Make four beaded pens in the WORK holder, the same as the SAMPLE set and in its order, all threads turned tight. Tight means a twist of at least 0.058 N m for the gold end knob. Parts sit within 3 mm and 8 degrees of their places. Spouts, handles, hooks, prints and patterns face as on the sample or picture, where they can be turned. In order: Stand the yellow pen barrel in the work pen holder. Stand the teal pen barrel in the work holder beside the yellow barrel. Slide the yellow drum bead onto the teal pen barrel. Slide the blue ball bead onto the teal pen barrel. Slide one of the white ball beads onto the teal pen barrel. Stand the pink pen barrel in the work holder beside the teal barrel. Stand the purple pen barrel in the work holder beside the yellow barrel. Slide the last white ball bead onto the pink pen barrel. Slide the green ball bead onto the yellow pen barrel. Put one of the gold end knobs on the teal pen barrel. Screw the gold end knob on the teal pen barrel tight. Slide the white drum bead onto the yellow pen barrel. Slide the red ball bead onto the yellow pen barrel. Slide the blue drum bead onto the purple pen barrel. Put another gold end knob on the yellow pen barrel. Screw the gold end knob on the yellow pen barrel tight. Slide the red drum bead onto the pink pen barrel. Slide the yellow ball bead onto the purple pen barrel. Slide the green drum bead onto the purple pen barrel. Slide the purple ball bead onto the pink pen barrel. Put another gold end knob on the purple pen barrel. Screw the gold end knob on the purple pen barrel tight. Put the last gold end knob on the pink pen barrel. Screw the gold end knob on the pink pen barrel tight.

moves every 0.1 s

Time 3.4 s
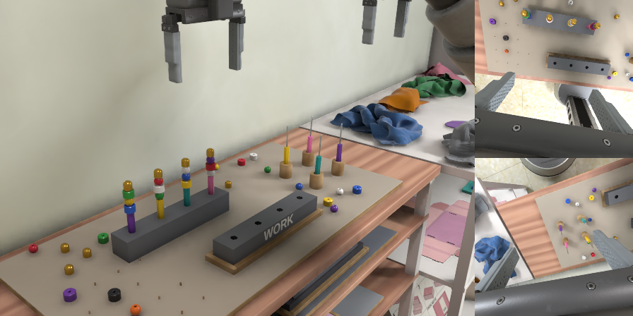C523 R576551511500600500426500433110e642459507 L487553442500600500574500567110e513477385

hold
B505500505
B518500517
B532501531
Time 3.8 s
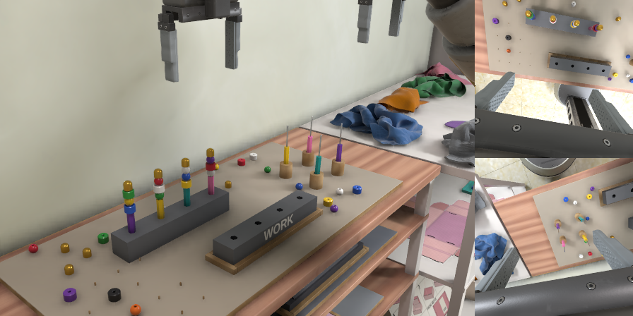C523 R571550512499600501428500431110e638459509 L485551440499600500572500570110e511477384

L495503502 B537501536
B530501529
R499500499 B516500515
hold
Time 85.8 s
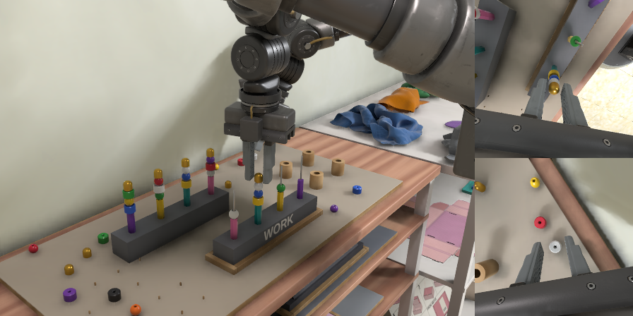C523 R511625547463591480454500589033e596542557 L509601448500600500594500465023e488505397

L500500500500445500500
L500500500500446500500
L500500500500445500500
L500500500500460500500
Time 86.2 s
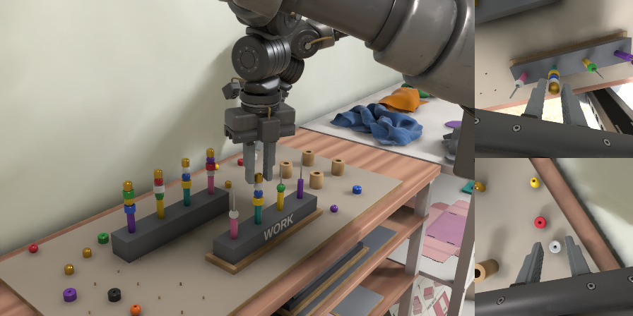C523 R511625547463591480454500589033e596542557 L509601448500600500590500544023e488505397

L500500500500482500500
hold
L501500500500500500500
hold
L500500500500500500486
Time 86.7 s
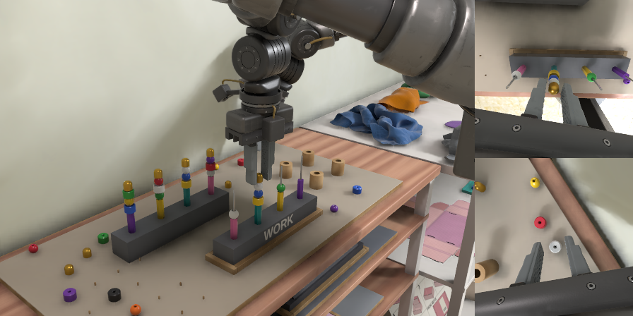C523 R511625547463591480454500589033e596542557 L509601448500600500581500558023e488506397

L500499500500502500500
L501499500500504500500
L501499501500513499500e502496502
L501500501500525499500
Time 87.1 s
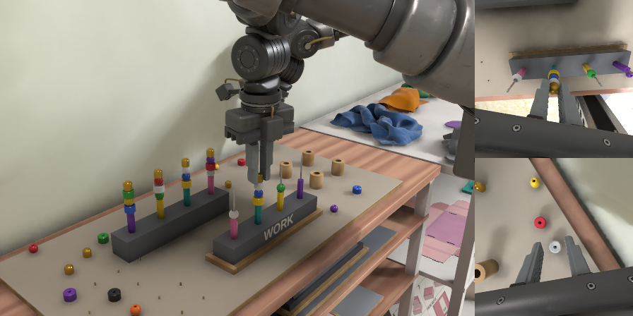C523 R511625547463591480454500589033e596542557 L509601449500600500589500546015e488505397

L500499500500537500500
L500499500500547500494
L500500500500553500500e501498501
L500500500500555500500
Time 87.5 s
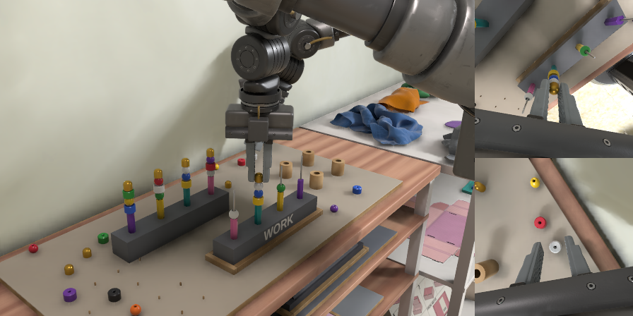C523 R511625547463591480454500589033e596542557 L509601449500600500597500478014e489505398

L500500500500555500500
L500500500500555500500e501497501
L500499500500555500500
L500499500500554500500
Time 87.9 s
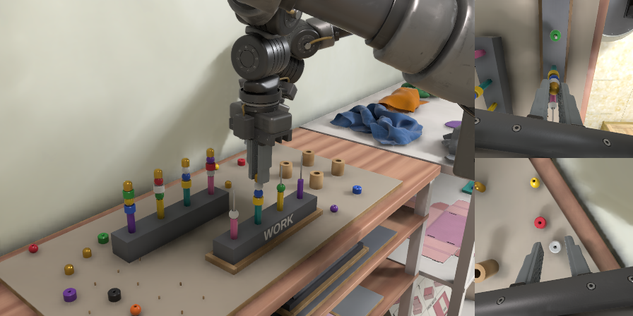C523 R511625547463591480454500589033e596542557 L509601449500600499551499414014e489504398

L500500500500555500500
L500500500501555500500e501499500
L500500500501555500500
L500500500500555500500
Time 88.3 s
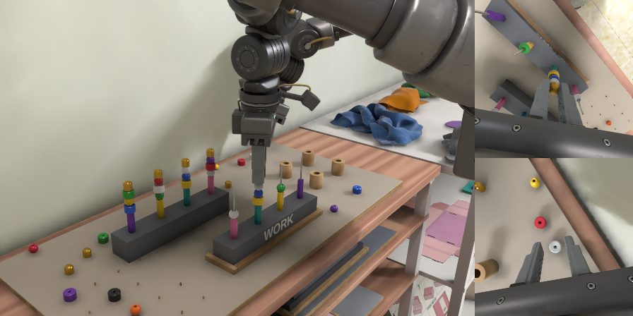C523 R511625547463591480454500589033e596542557 L509601449500600500472500404014e489504398

L500500500500555500500e501498501
L500500500500555500500
L501499500500555500500
L500499500501555500500e501499500
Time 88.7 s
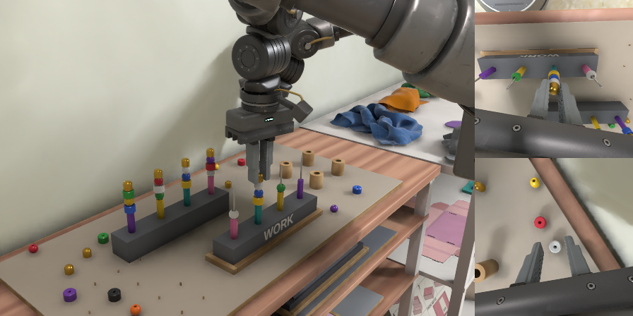C523 R511625547463591480454500589033e596542557 L509601449500600499411500454014e489504398

L500500500501555499500
L500500500500555499500
L500500500500555500500e501498501
L501500500500555500500
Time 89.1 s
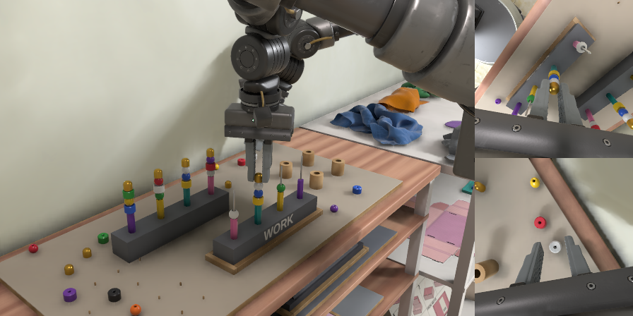C523 R511625547463591480454500589033e596542557 L509601449500600500406500533014e489503398

L501500500500555500500
L500499500500556500500e500499500
L500499500500556499500
L500500500500555499500e501498500
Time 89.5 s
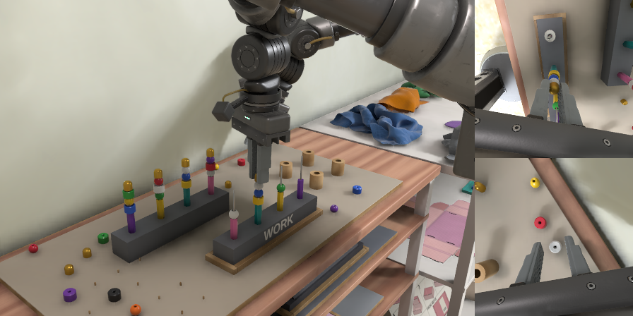C523 R511625547463591480454500589033e596542557 L509601449500600500460500592014e489503398

L500500500500555500500
L501500500500555500510
L501500500500544500509
L500500500500526500500
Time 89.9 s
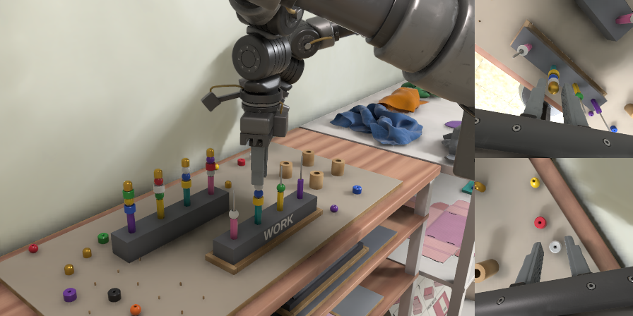C523 R511625547463591480454500589033e596542557 L509601449500600500528500596024e489503398

L500499500500497500500e501497500
L500499500500468500500e501497500
L500500500500451500500
L500500500500446500500
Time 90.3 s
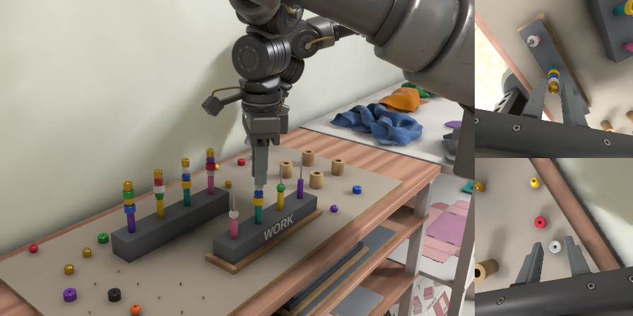C523 R511625547463591480454500589033e596542557 L509601449500600500481500598023e489503398

L500500500500445500500e500500500
L500500500500445500500
L500500500500446500500
L500500500500445500500e500500500
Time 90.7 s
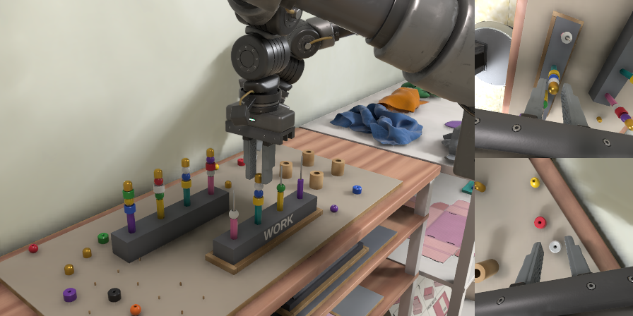C523 R511625547463591480454500589033e596542557 L509601449500600500416500554023e489503398

L500500500500445500500
L501499500500445501500
L501500500500445500500e500501499
L500500500500445500500
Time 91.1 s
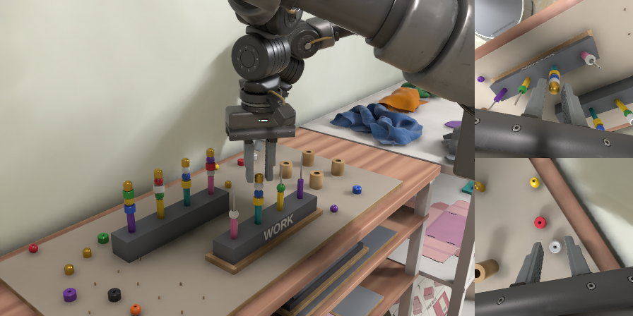C523 R511625547463591480454500589033e596542557 L509601449501600500403501475023e489503398

L500500500500446500500
L500500500500445500500e501500502
L500500500499446500500
L500499500499445500500
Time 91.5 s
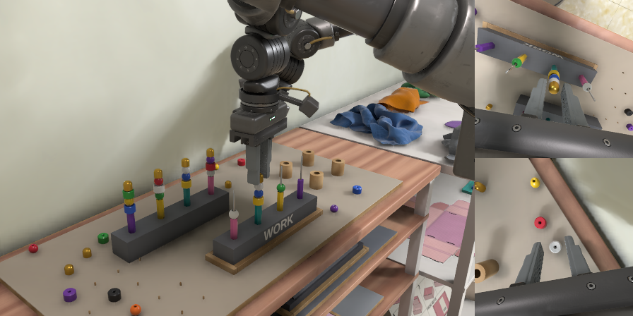C523 R511625547463591480454500589033e596542557 L509601449500600500451500413023e489503398

L501500500500445500500
L501500499500445501500e500500500
L500500499500446501500
L500499500500446500500e501499501
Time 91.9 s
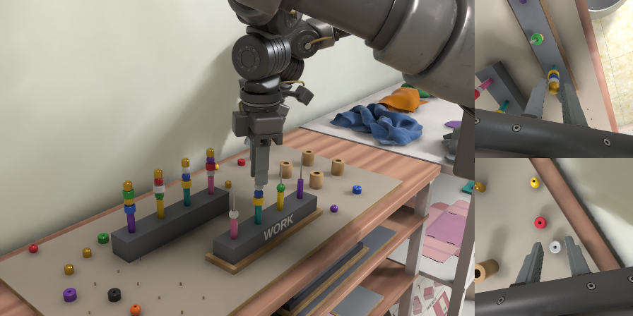C523 R511625547463591480454500589033e596542557 L509601448500600500530500404023e489504398

L500500500500445500500
L500500500500446500500
L500500500500445500500e501500502
L500500500500445500500
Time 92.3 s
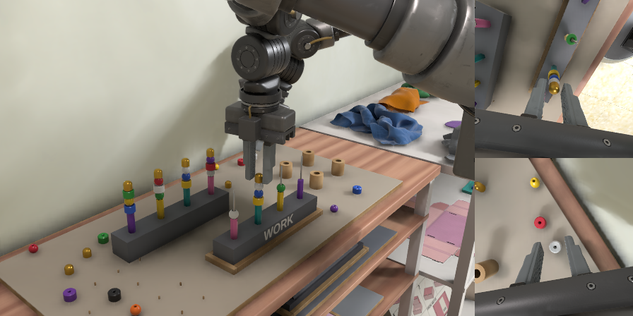C523 R511625547463591480454500589033e596542557 L509601449500600500590500456023e489504397

L501500500500446500500
L501500500500446500500e500501500
L500499500500445500500
L500499500500445500500
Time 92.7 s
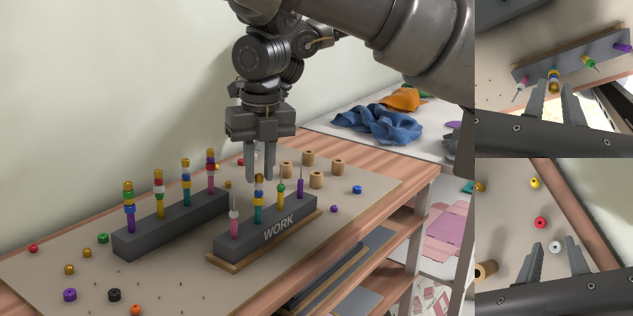C523 R511625547463591480454500589033e596542557 L509601449500600500594500534023e489505397

L500500500500459500500
L500500500500481500500
hold
L500500500500500500500
L500500500500500500486
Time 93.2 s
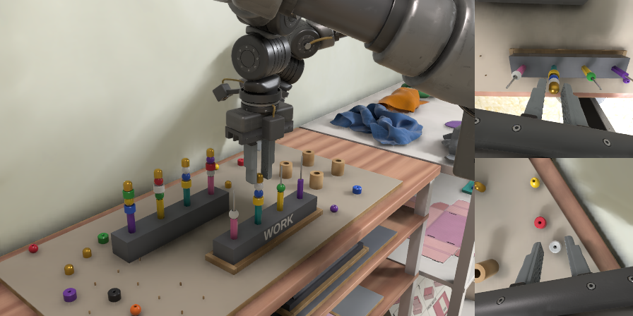C523 R511625547463591480454500589033e596542557 L509601449500600500582500558023e488506397

L500500500500502500500e501497502
L501500500500505500500e501497502
L501500501500513500500e501498501
L500500500500524500500
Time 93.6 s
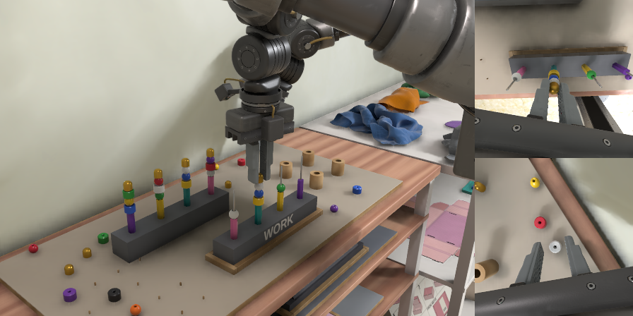C523 R511625547463591480454500589033e596542557 L509601449500600500586500550015e489505398

L500500500500537500494
L500500500500548499500e500499500
L500500500500553500500
L500500500500554500500
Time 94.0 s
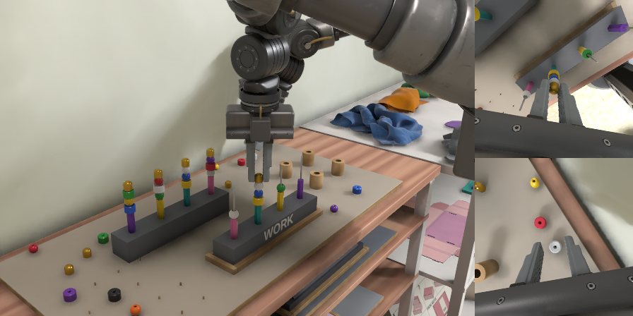C523 R511625547463591480454500589033e596542557 L509601449500600500599500487014e489504398

L501500500500555500500e500499501
L500500500500555500500
L500500500500556500500
L500500500500555500500e501498500
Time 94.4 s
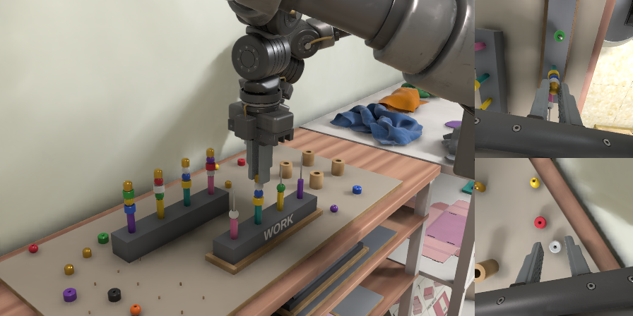C523 R511625547463591480454500589033e596542557 L509601449500600500558500419014e488505398

L500500500500554500500
L500500500500555500500
L500500500500555499500e501499501
L500500500500555499500
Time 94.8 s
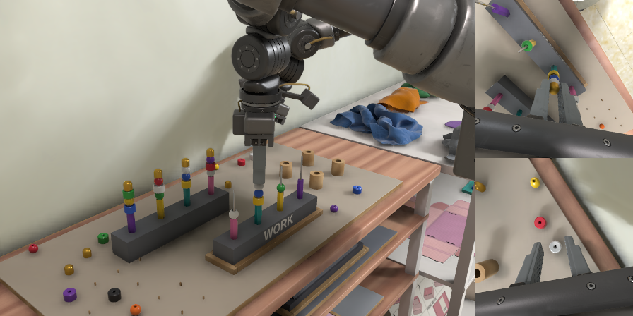C523 R511625547463591480454500589033e596542557 L509601449500600499481499402014e489504398

L500500500501555500500
L501500500501555500500e501498500
L500500500500555500500
L500500500500555500500
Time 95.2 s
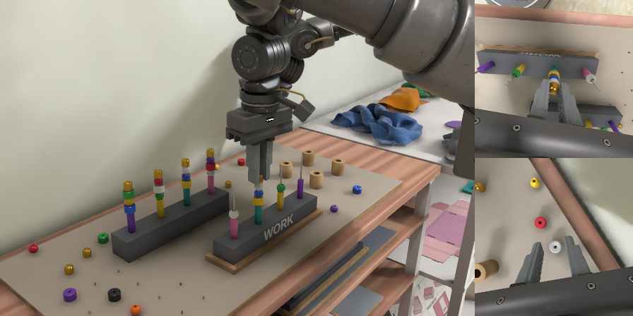C523 R511625547463591480454500589033e596542557 L509601449500600500416500446014e489503398

L500500500500555500500e500499499
L500500500500554500500
L500500500500555500500
L500500500500555499500e501498500
